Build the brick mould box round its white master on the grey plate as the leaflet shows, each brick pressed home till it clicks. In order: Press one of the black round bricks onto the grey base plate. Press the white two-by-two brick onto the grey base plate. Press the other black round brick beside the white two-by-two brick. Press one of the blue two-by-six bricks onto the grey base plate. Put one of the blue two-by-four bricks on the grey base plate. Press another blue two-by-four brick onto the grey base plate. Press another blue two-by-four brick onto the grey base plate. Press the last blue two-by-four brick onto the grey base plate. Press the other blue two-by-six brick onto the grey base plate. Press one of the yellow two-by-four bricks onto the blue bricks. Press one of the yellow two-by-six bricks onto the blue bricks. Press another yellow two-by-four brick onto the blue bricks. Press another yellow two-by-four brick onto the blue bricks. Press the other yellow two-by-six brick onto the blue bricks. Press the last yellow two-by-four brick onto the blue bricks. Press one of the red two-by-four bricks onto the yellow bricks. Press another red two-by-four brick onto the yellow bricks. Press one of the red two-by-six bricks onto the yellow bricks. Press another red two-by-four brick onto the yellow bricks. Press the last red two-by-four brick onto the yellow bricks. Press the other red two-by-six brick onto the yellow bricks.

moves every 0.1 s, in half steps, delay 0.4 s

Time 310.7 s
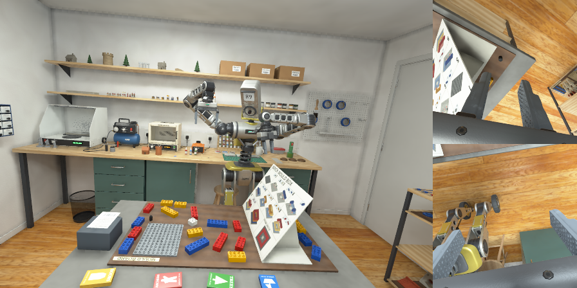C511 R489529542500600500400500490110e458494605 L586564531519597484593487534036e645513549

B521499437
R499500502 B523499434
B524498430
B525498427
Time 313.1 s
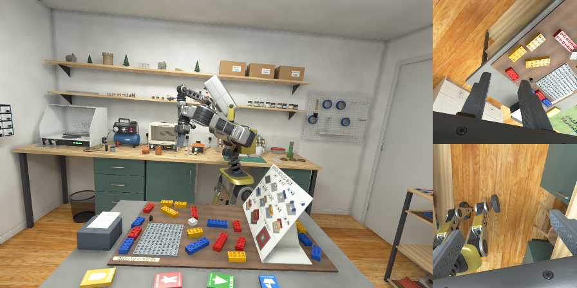C511 R438529634500600500468500595110e493495679 L450564538488597478554487417036e480513484

B513500461
B511500467
R500500500 B509499473
B508500479
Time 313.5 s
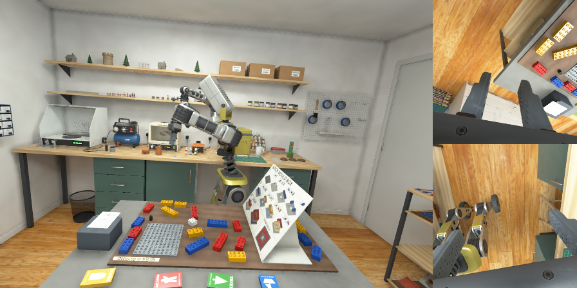C511 R442529648500600500484500599110e503495683 L437564550485597480540487409036e459513492

B505500485
L501500498 B503500491
hold
R501500498
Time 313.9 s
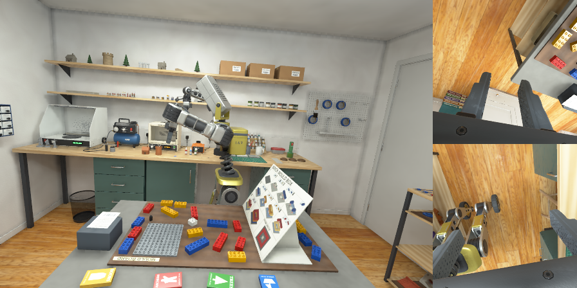C511 R445529655500600500493500600110e508494684 L431564559483597481531487406036e448513498

hold
hold
hold
L501502498
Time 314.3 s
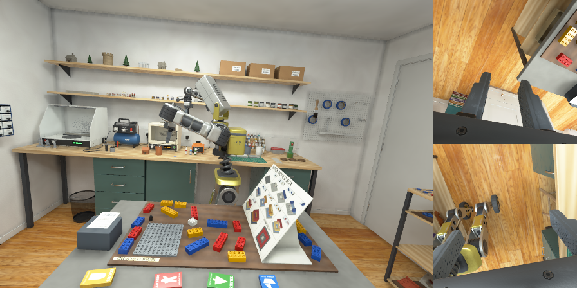C511 R446529657500600500496500600110e509494684 L429564561483597482529487405036e446513499

L501512482501496498500
L503524461502490499500
L506538437505482497500
L508548417506476495500
L510556403506472495500
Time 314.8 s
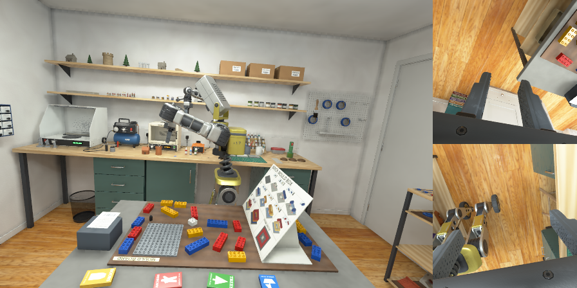C511 R446529657500600500496500600110e509494684 L429564560483597482529487405036e446514497

L509558398506472495500
L510558397506472495500
L510560397505470497500e562536412
L509562398505472497500e571532417
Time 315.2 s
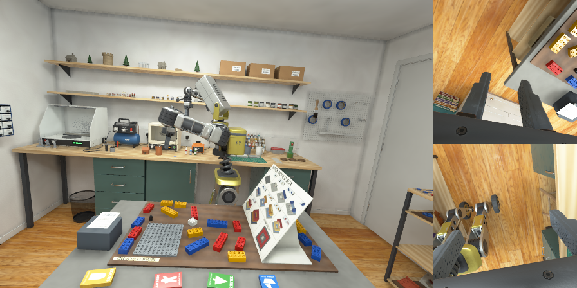C511 R445529657500600500496500600110e509494684 L431573545488598483543490410036e451521480

L509560400507472498500
L509562398507474498500
L509562398507474498500
L507562398505476497500
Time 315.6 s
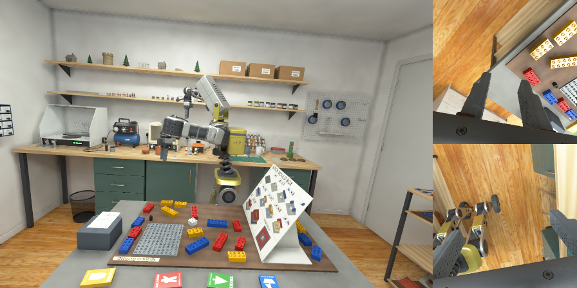C511 R445529657500600500496500600110e509494684 L433587522494599486562492422036e464529460

L507562398504476499500
L507562398506476500500
L509562398506478500500
L508564402506478500500
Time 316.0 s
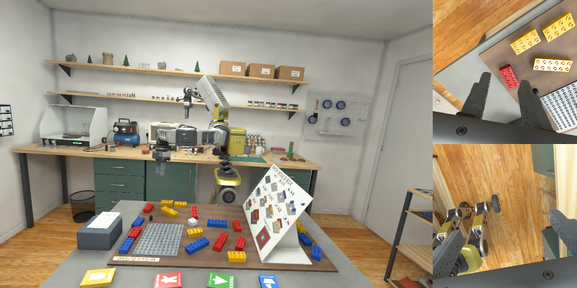C511 R446529657500600500496500600110e509494684 L435601499498600491576495435036e482538447

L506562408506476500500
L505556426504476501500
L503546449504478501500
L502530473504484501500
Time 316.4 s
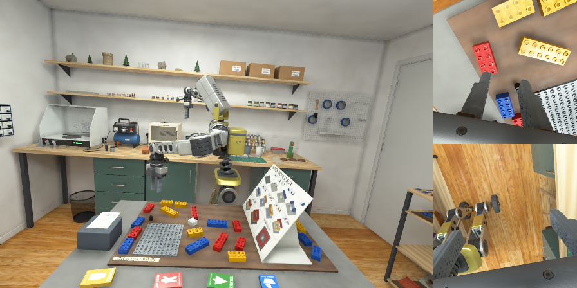C511 R446529657500600500496500600110e509494684 L436615476500600496586497450036e497542442

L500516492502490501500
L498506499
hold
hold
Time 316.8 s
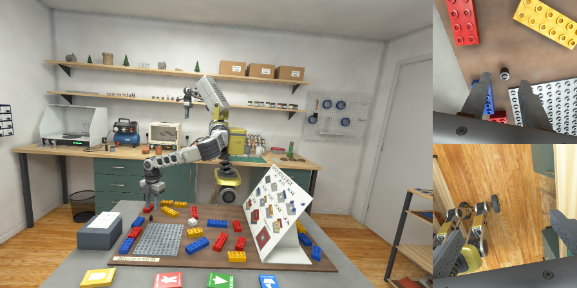C511 R446529657500600500496500600110e509494684 L437627462501600500594499465036e500544441

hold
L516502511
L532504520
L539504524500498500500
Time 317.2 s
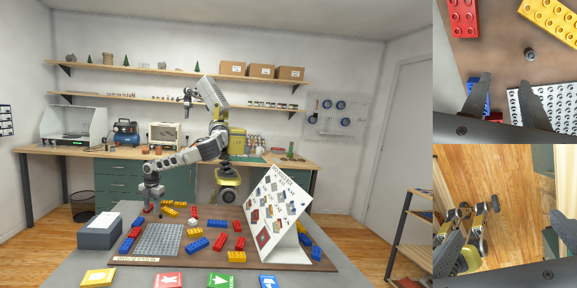C511 R445529657500600500496500600110e509494684 L437628461501600500595500468036e500544441

L539504524
L528504517
L516504509
L505514504
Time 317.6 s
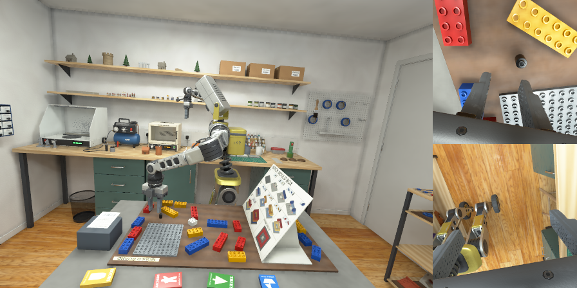C511 R446529657500600500496500600110e509494684 L443629465500600500595500468036e504544441

L502524501
L500530500
L500530500
L500522500
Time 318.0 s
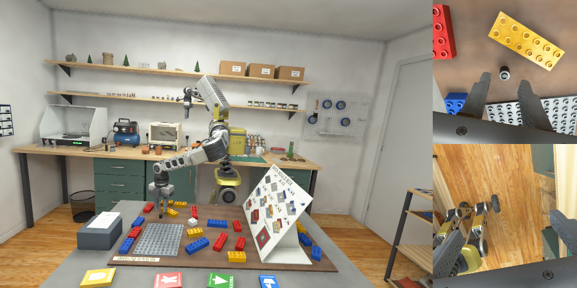C511 R446529657500600500496500600110e509494684 L447630467500600500595500469036e506544441

L498514499
hold
hold
L500500500500500500464
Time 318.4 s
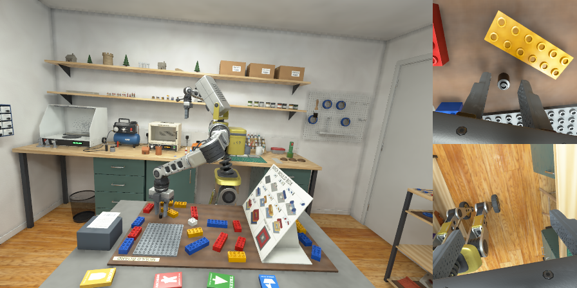C511 R445529657500600500496500600110e509494684 L447636467500600500595500469036e503545441

hold
hold
hold
hold
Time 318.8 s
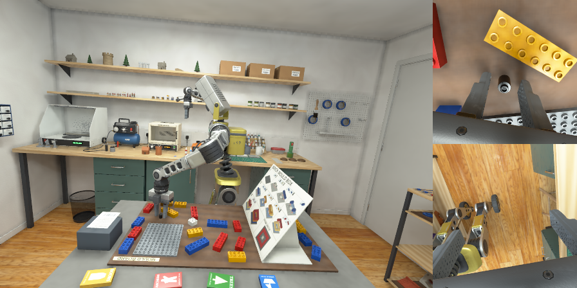C511 R446529657500600500496500600110e509494684 L447637467501600500595500469028e503546441

hold
L500480500
L500458500
L502448492500494500500
L504450480500488500500
L507474456500482500500
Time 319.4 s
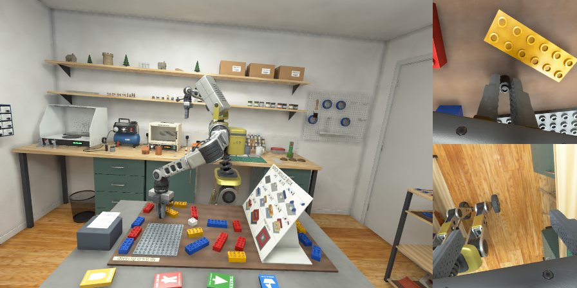C511 R445529657500600500496500600110e509494684 L447636467501600500595500469015e504545441

L512498433500478500500
L515500413500474500500
L516494405500472500500
L513500420500476500500
